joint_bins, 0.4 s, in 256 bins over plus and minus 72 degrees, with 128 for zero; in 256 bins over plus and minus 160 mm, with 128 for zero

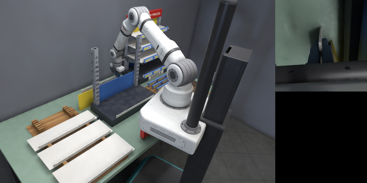R joints 23 61 89 -10 30 -90, 597 -246 91, -2 -9 -100, -97 23 0, 4. Torso joints 569. Base. Camera -192 884 937, 39 -72 -57, -85 -52 8

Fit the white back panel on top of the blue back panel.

128 130 123 129 130 127 41 128 128 128 128
